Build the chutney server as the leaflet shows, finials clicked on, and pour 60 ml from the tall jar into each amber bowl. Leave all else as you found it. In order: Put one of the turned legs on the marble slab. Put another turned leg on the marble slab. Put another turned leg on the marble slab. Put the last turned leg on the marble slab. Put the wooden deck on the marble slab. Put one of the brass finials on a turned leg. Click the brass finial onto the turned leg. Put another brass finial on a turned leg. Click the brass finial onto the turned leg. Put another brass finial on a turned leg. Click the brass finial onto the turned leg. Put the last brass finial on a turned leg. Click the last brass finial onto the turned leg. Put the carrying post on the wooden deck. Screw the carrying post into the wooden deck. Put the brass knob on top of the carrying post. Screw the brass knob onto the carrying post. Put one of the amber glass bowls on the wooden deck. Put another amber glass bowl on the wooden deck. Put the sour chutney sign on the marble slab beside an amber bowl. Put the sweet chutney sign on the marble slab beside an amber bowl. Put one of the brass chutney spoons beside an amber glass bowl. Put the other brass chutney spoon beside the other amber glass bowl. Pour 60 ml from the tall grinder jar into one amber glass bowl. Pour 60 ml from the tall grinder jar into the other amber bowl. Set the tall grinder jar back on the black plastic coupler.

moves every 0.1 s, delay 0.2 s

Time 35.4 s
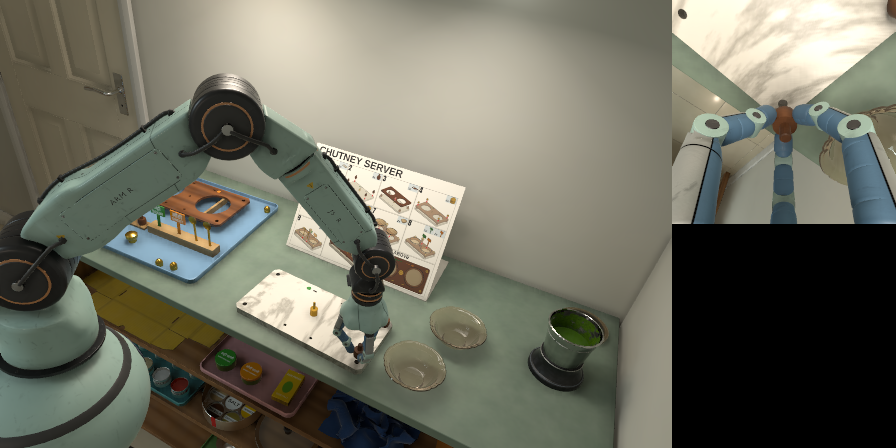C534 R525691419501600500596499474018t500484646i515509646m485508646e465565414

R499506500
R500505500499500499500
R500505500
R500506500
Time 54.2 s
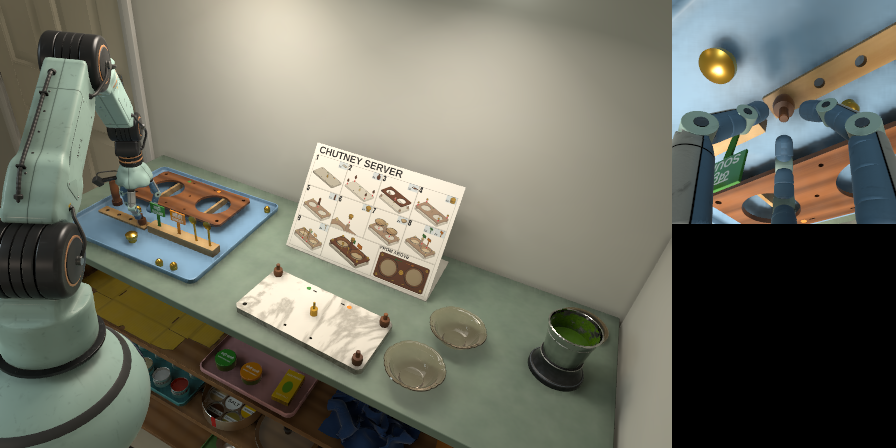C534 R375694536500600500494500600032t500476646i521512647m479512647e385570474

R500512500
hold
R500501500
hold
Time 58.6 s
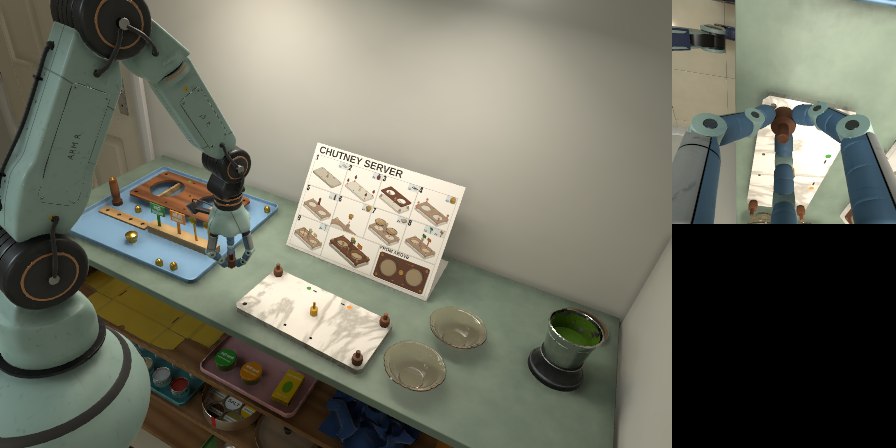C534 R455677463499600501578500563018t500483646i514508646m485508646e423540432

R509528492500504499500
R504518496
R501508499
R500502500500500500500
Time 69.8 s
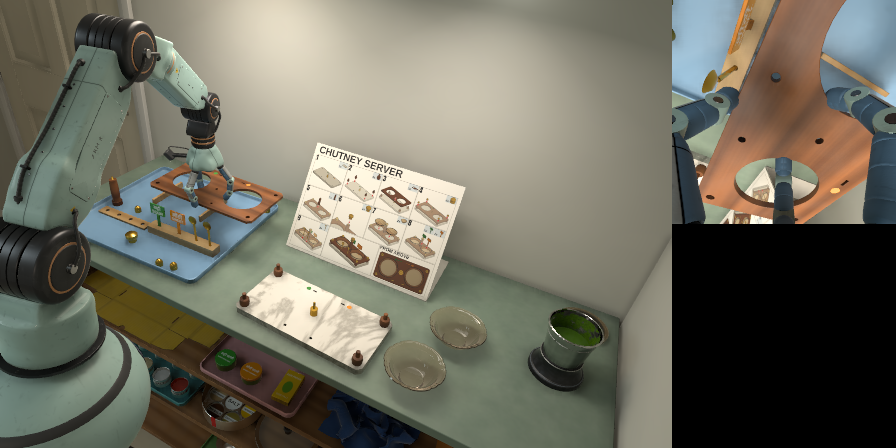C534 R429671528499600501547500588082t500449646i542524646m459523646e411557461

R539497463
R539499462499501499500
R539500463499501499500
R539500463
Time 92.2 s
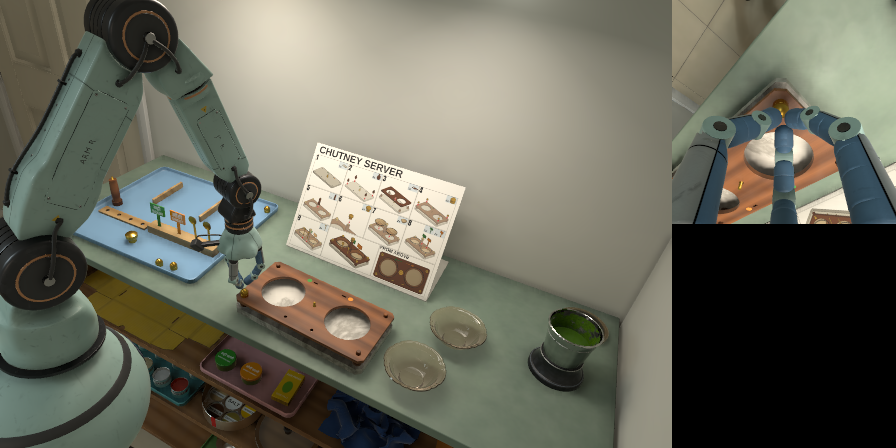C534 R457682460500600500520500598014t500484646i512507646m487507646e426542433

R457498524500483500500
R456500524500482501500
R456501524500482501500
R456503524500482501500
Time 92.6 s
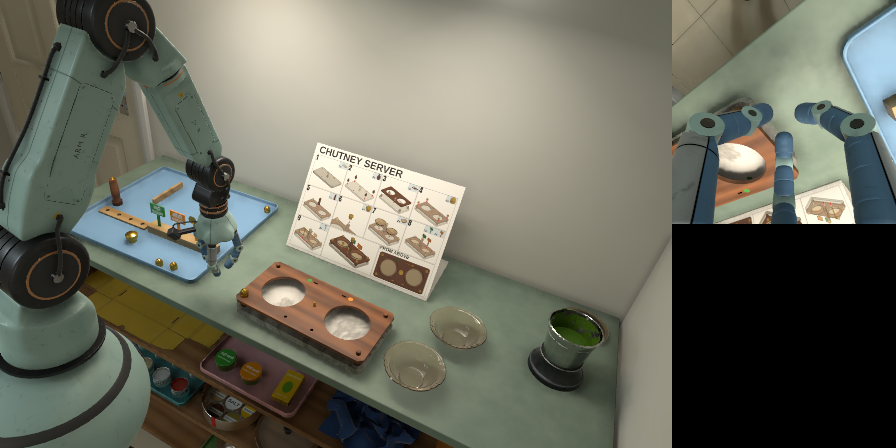C534 R437680472501600500493500600024t500480646i517510646m482510647e417541437

R456505524500482501500
R455506524500482501500
R456507524501482501500
R457509524501483501500
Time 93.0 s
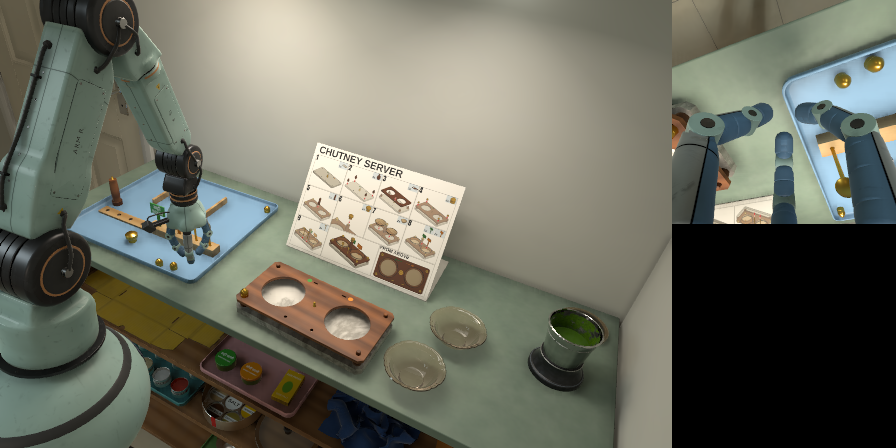C534 R421682482501600499470501595024t500480646i518510646m482510647e409542443

R460511522500484500500
R464513519500486500500
R475513513501491501500
R487511507501496501500
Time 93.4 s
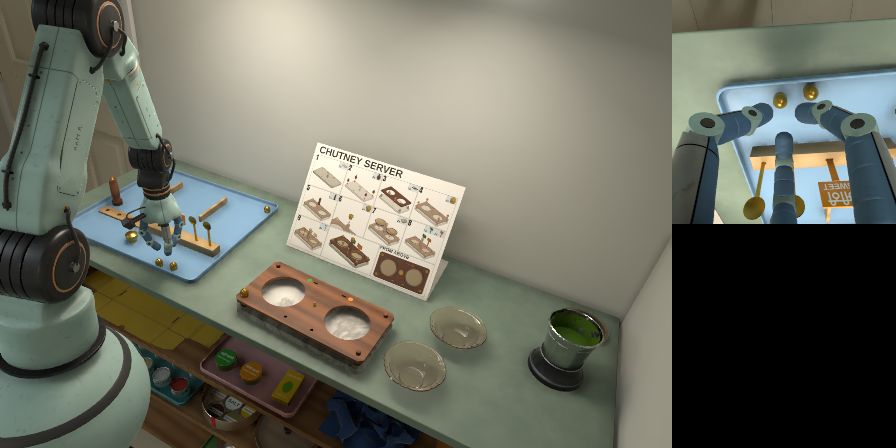C534 R404686492501600500448501585024t500480646i518510646m482510647e400547452

R495507503500498501500
hold
hold
hold
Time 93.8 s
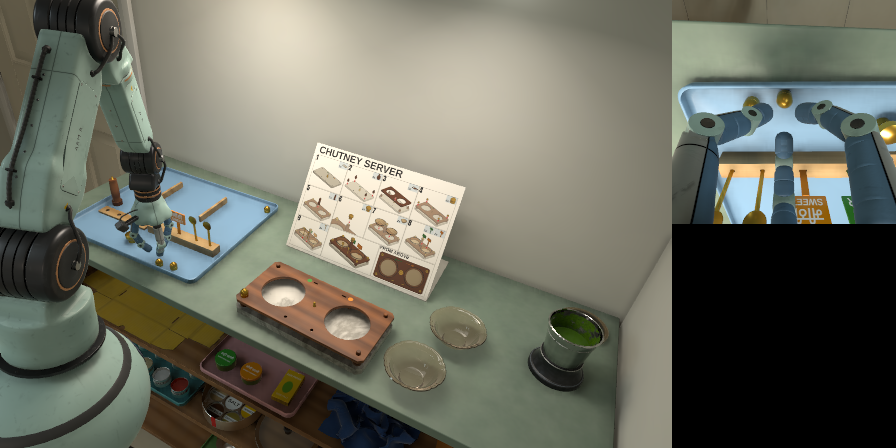C534 R400690494500600500444500583024t500480646i518510646m482510647e399549455

R500508500
R501516500
R501519500500501500500
R500516500
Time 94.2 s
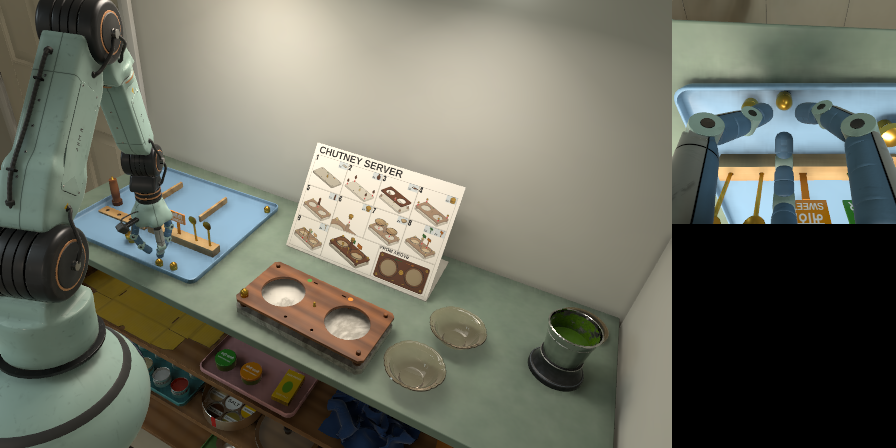C534 R400693494500600500444500583024t500480646i518510646m482510647e399551458

R500509500
hold
hold
Rt500505500i496498500m505497500
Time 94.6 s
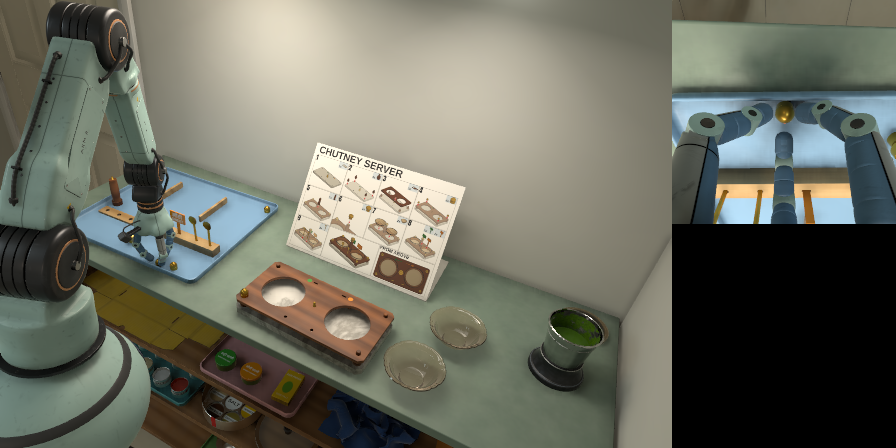C534 R400697494500600500445500583024t500480646i518510646m482510647e400554461

hold
Rt500505500
Rt500505500i496498500m505497500
Rt500505500i496498500m505497500
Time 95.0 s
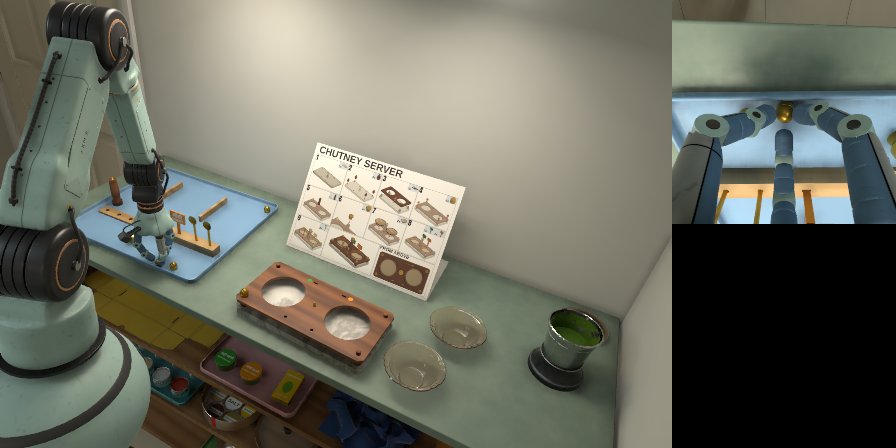C534 R400697494500600500445500583016t500485647i514508646m486508647e400554461

Rt500505500i496498500m505497500
Rt500505500i496497500m505497499
Rt500501500i498499500m505497500
Rm504498499
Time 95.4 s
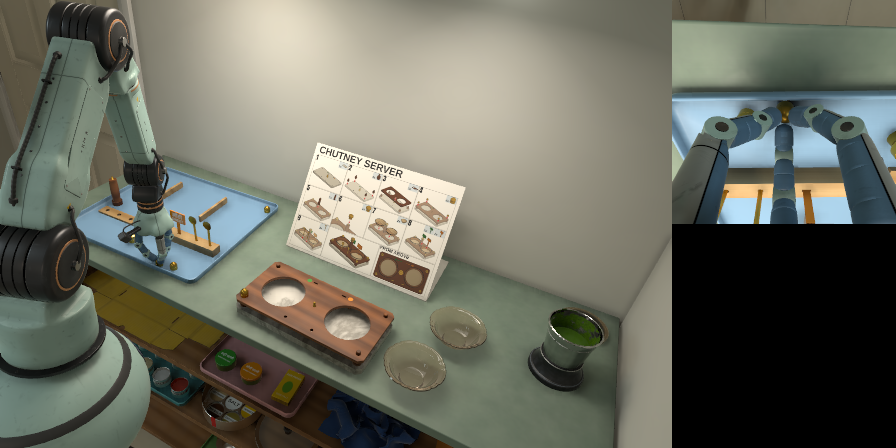C534 R400697494500600500445500583006t500490647i511507647m491505647e400554461

Rt500504498i495497497m505497497
R500501501t500506497i494496496m505497496
R500501504t500504498i495497497m503498497
R500501508
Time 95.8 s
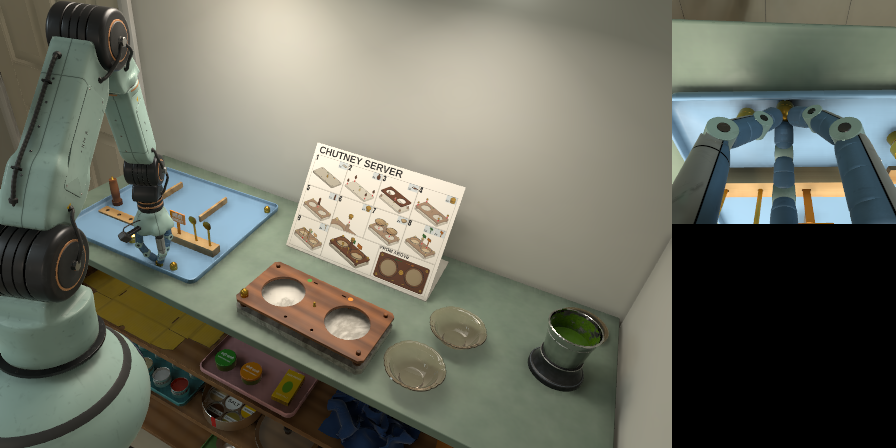C534 R400697494500600500445500583003t500491647i510506647m493504646e400554461

R501501510m503498498
R501501510t500504498m504498498
R501501507
hold
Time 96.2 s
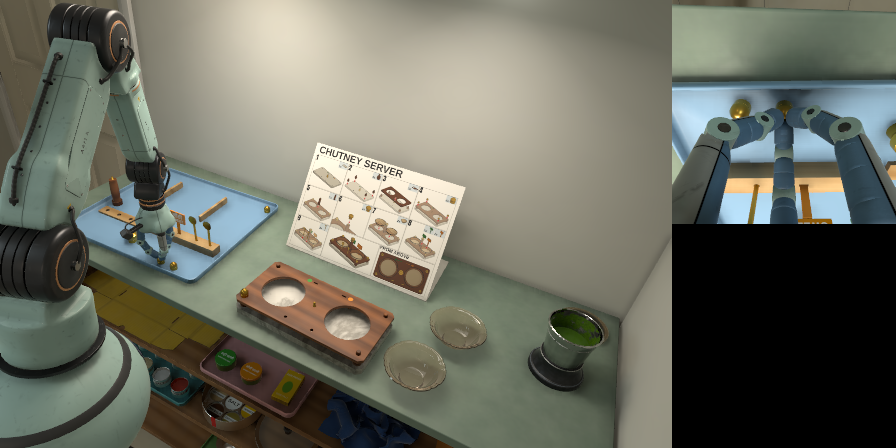C534 R401697498500600500445500583002t500491646i510506646m494504646e400555462

hold
hold
Rt500502499i498499499m502499499
Rt500499500i500499500m501500500
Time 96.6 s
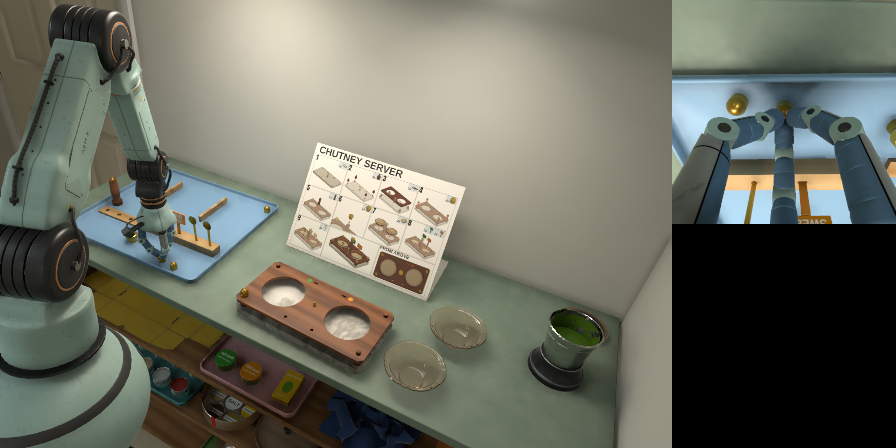C534 R401697498500600500445500583002t500491646i510505646m494504646e400556462

Rt500498500i502501500m498501500
Rt500496500i504502500m496502500
Rt500489500i510506500m488507500
Rt500487500i511507500
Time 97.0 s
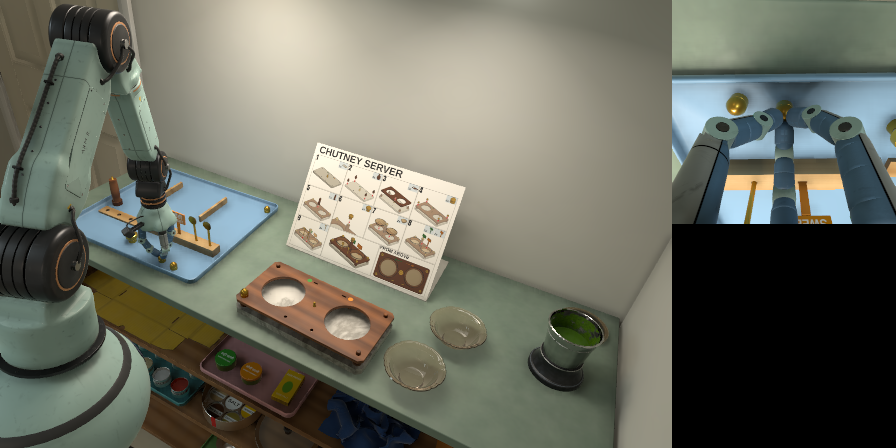C534 R401697498500600500445500583005t500489646i511506646m493504646e400556462

Rt500491501i506504501m491505501
Rt500497501i502501501
R500497500
R500493500t500501500i499499500
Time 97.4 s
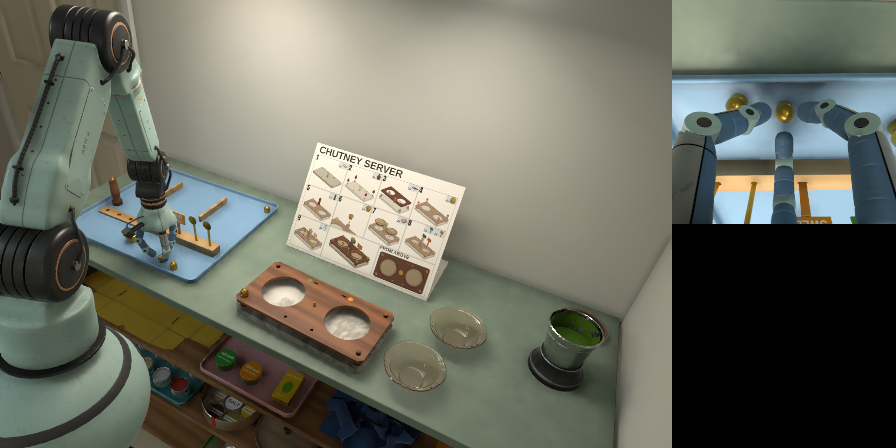C534 R401697498500600500445500583027t500478647i520511647m482510646e400556462

R500490499500502500500
R499489499500507500500
R499490499500510500500
R499494500500511500500
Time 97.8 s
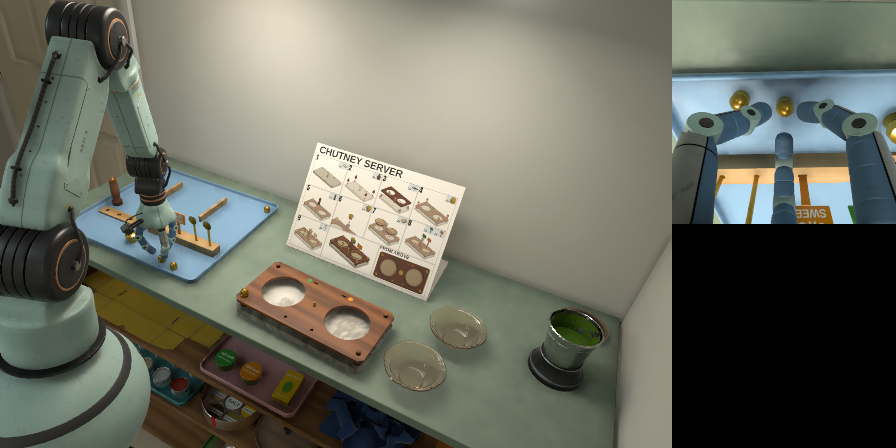C534 R400693498500600500451500587027t500479647i519511647m482511646e399553459

R500497500500508500500
hold
hold
hold
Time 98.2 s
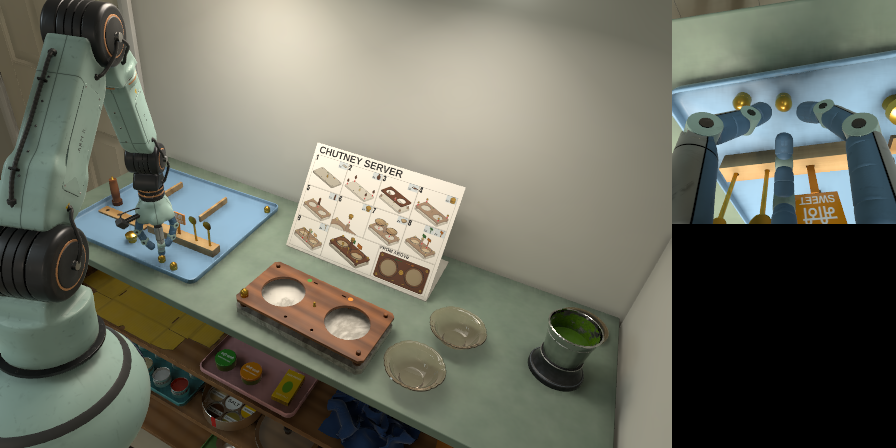C534 R400692498500600500459500591027t500479647i519511647m482511646e399552458

R500506499
R500511499
R500514500
R500514500
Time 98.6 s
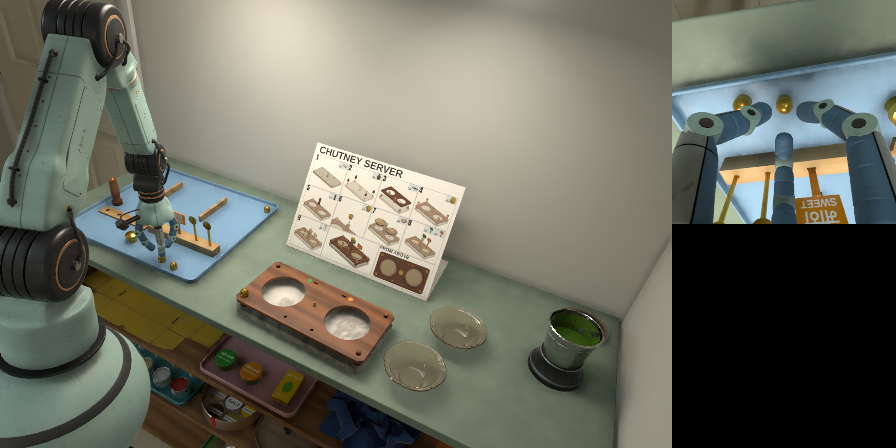C534 R400695498500600500459500591027t500479647i519511647m482511646e399553460

R500513500
R500510500
R500506500
hold
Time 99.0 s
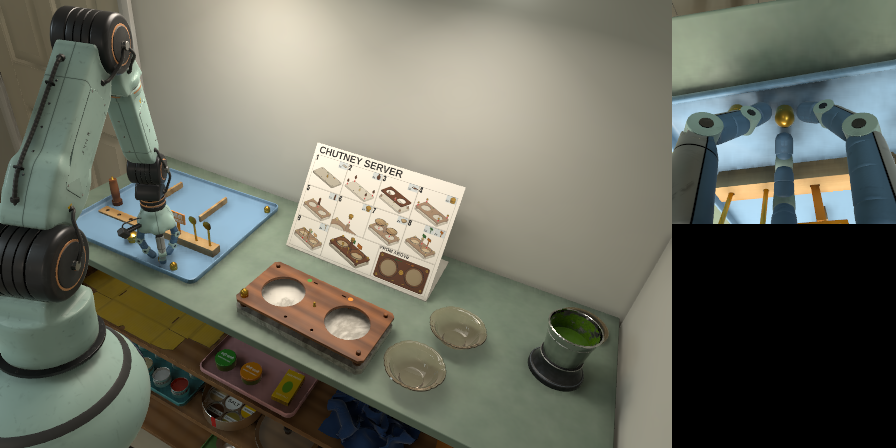C534 R400700498500600500458500591027t500479647i519511647m482511646e400557463

hold
hold
Rt500505500i495498500m504498500
hold
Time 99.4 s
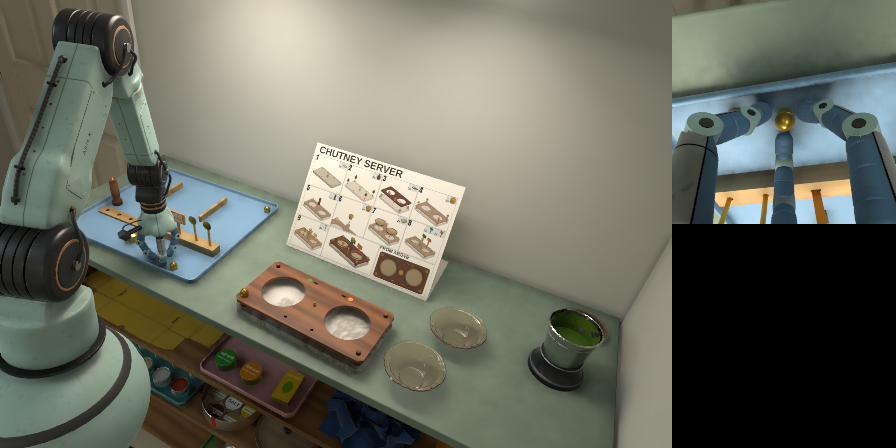C534 R400700498500600500459500591027t500479647i519511647m482511646e400557464

Rt500505500i495497500m504497500
Rt500505500i495497500m504497500
Rt500505500i495497500m504497500
Rt500501499i499499499m501500499
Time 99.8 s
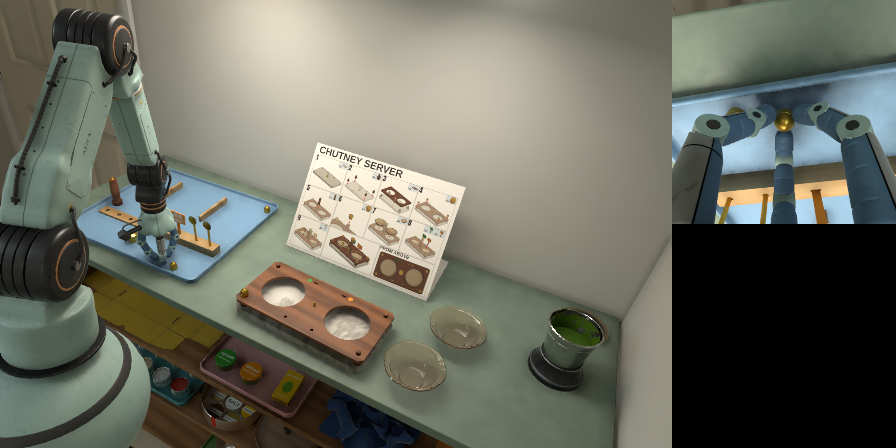C534 R400700498500600500459500591016t500484647i514508647m486508647e400557464

Rt500506497i492495495m507496496
Rt500512493i485491490m514492491
Rt500516491i480488487m519489488
Rt500515492i481489488
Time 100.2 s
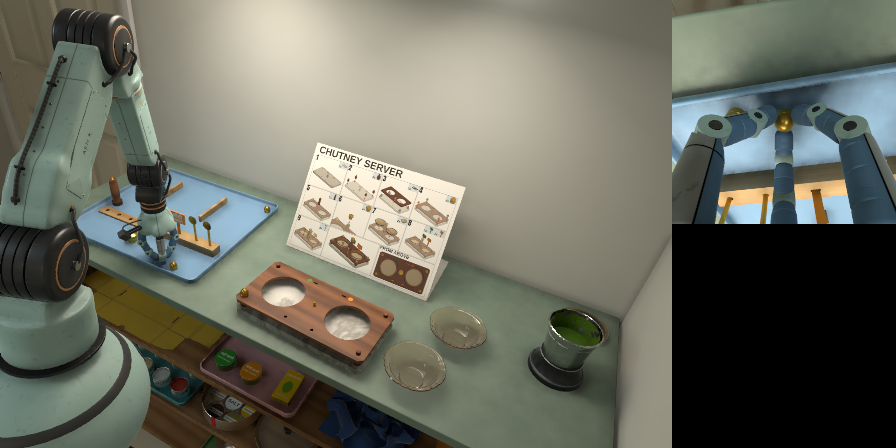C534 R400700498500600500459500591014t500486646i513508646m487507646e400557464

R500495500500501500500t500512494i484490491m515491491
R502487499t500509496i487492493m512493494
R511478498500504500500
R524472497499508500500
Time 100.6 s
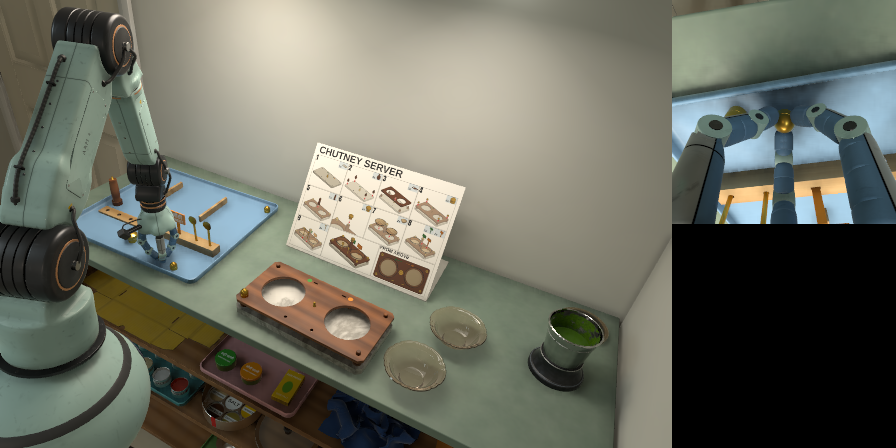C534 R401697498500600500459500591013t500486646i513508646m487507646e400556462

R536473496499511500500t500510495m513493493
R545477495500513500500t500511495i486491492m514493492
R550482495500514500500t500510495i487492493m513493493
R551487495500515500500t500511495i486491492m514493493
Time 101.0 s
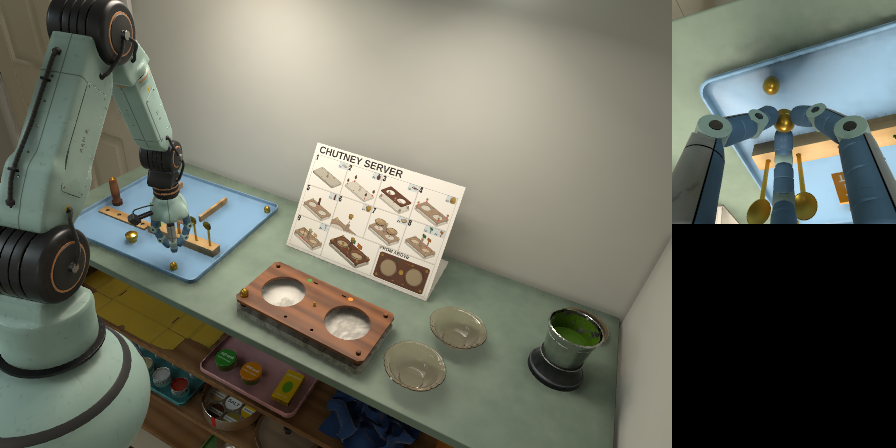C534 R418685495500600500476500597013t500486646i513508646m487507646e407549453

R552490494500515499500t500512494i484490491m515492491
R552492494500514499500t500511495i486491492m514493493
R552494494499515499500t500512494i484490491m515492491
R552496494499515500500t500514493i482490489m517491490
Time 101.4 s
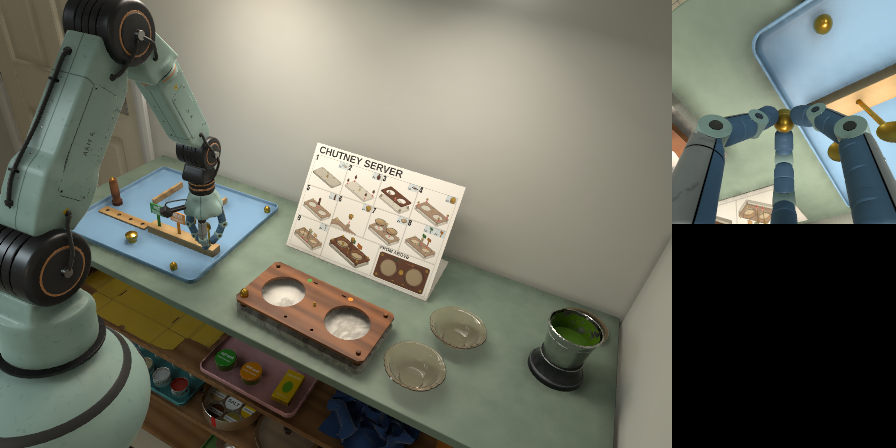C534 R438681493500600501496499600013t500486646i513508646m487507646e416547448

R554497495500514499500t500512494i484491490m515492491
R553499495500514499500t500511495i486492492m513493493
R551500494500514499500t500512494i484490490m515492491
R548503494500512499500t500514493i482489489m517491490
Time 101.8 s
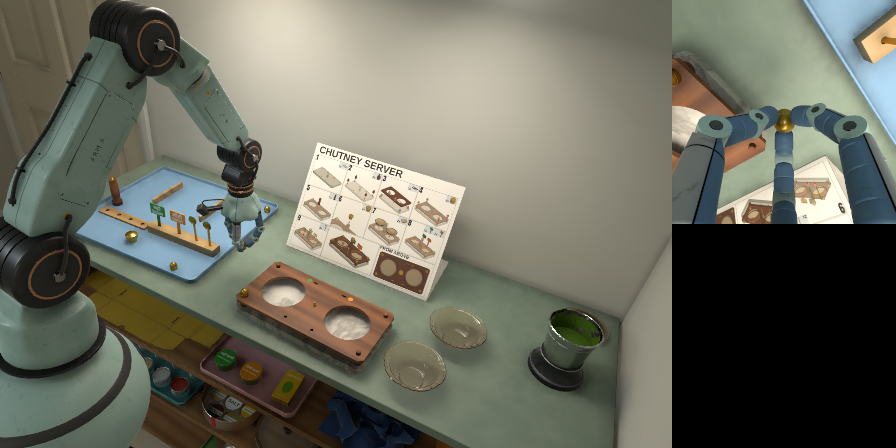C534 R460680490499600500518500598013t500486646i513508646m487507646e427550446

R539505496500509499500t500512494i484490491m515492491
R526507498500505500500t500514493i482489489m517491490
R514506499500502500500t500512494i484491491m515492491
R506503499500501499500t500510495i487492492m512493493
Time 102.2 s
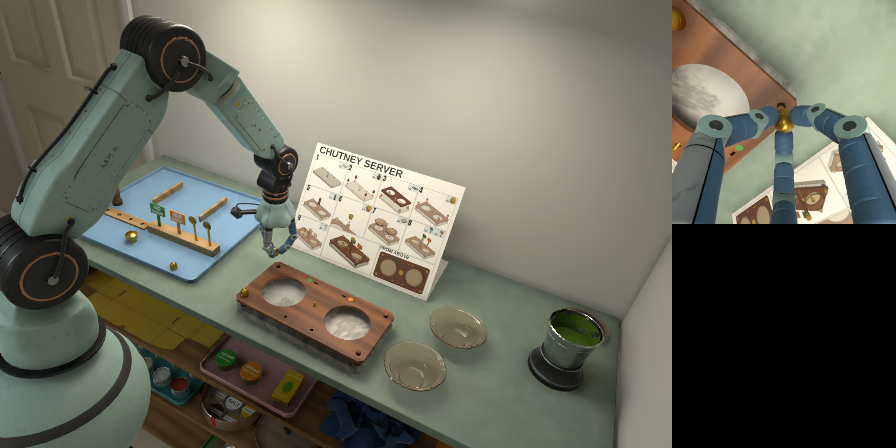C534 R477682487499600500531500595013t500486646i513508646m487507646e436555446

hold
hold
hold
R499501500
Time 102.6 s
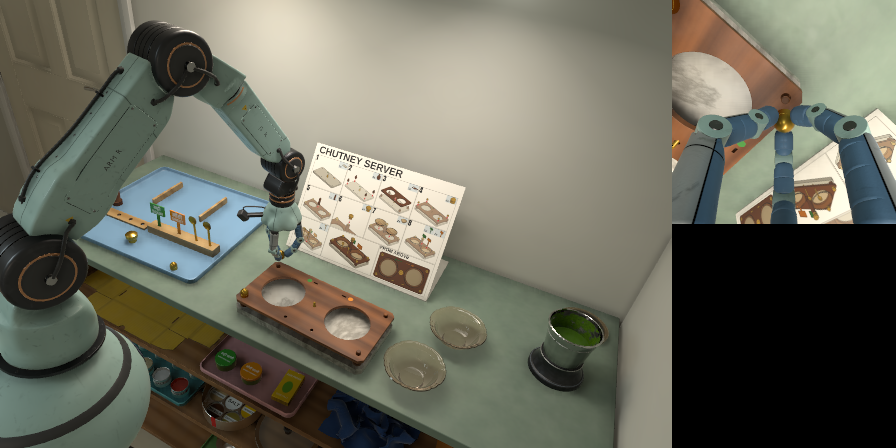C534 R479683487500600500532500595013t500486646i513508646m487507646e437556446

R498503500
R498505500
R498505500
R498505500
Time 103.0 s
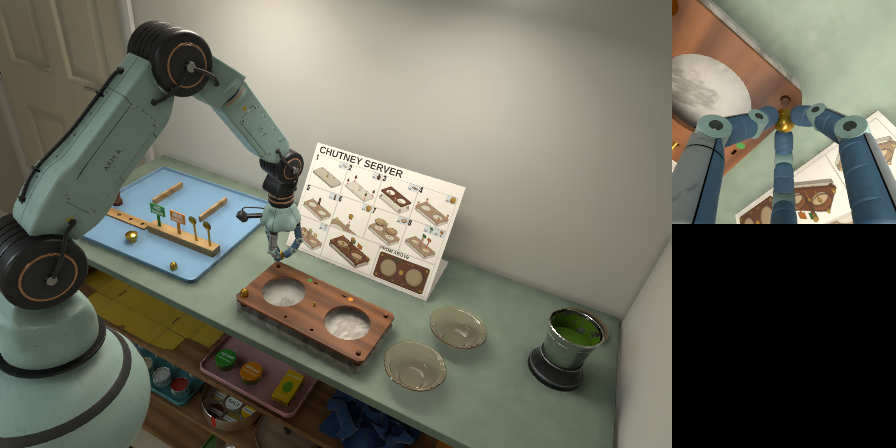C534 R478684487500600500532500595013t500486646i513508646m487507646e437557446

R498505500
R498505500
R499506500
R499506500
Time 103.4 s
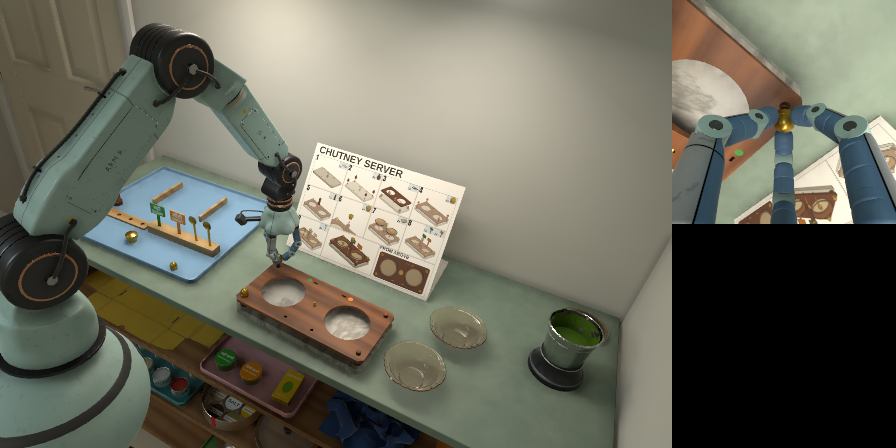C534 R477686487500600500532500595013t500486646i513508646m487507646e437558447

R499505500
R499505500
R500506500
R500506500
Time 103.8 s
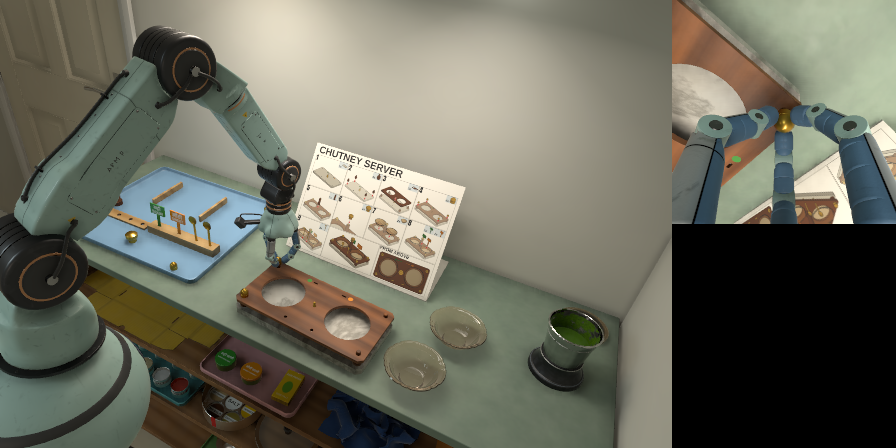C534 R477689487500600500532500595013t500486646i513508646m487507646e438559448

R500505500i487492493m513494493
hold
R500500500t500512494i485491491m515493492
Ri484490491
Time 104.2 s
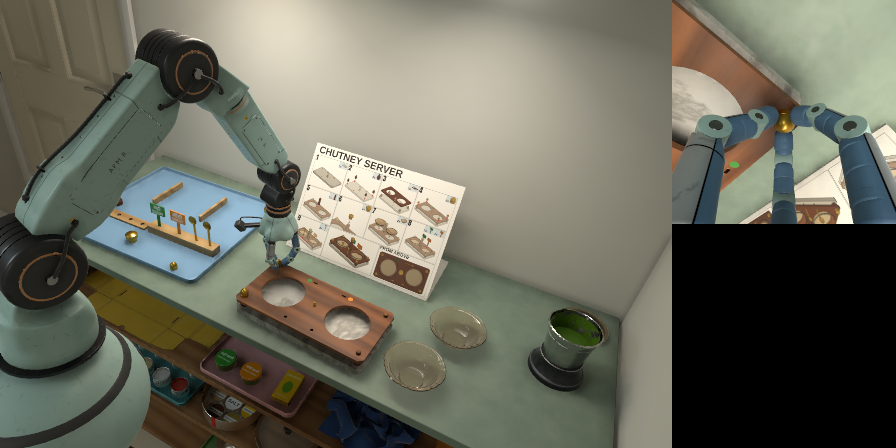C534 R477690487500600500532500595013t500486646i513508646m487507646e438560449

hold
Rm515492492
hold
hold
